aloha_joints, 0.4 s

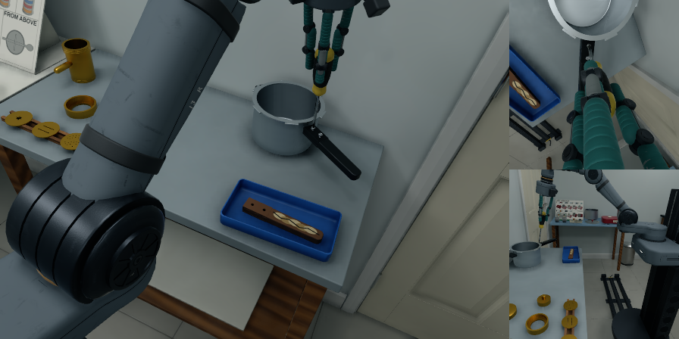R joints 17 -8 37 50 -30 96 -142, 701 -127 260, 21 -6 -98, 95 26 19, 33. Torso joints 719. Base. Camera 66 -242 592, 68 23 -69, 41 -91 10
[0.292, -0.142, 0.650, 0.879, -0.532, 1.671, -2.484, 0.26, 0.719, 0.000, 0.000, 0.000]

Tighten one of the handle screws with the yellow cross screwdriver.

[0.142, 0.072, 0.650, 0.884, -0.508, 1.674, -1.640, 0.00, 0.718, 0.000, 0.000, 0.000]
